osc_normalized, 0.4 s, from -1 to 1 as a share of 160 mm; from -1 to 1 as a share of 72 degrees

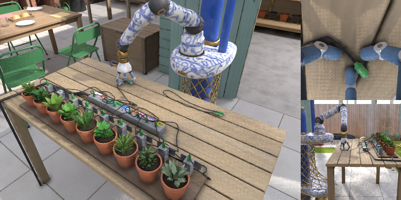R 398 -266 -1, 2 0 -100, -96 27 -1, 32, tips 0 -24 133, 21 12 132, -21 12 132. Base. Camera 1261 597 736, -64 -50 -58, -60 80 -1

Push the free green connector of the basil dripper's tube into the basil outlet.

[-0.002, 0.000, -0.006, 0.000, 0.000, 0.000, 0.65, 0.000, 0.032, -0.004, -0.020, -0.013, 0.003, 0.026, -0.013, 0.002, 0.000, 0.000, 0.000]
